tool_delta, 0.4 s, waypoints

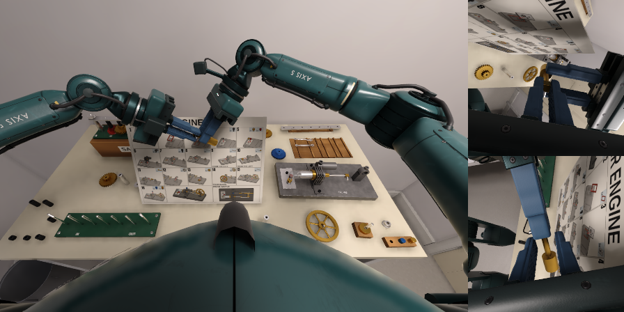R -79 318 337, -57 75 -32, -31 17 94, 26. L -102 309 330, 77 62 14, 56 -77 32, 9. Base. Head 0 50. Camera 594, 0 77 64, 100 0 0

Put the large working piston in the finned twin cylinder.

R500500500500500500474 L500500500500500500491 B500500500
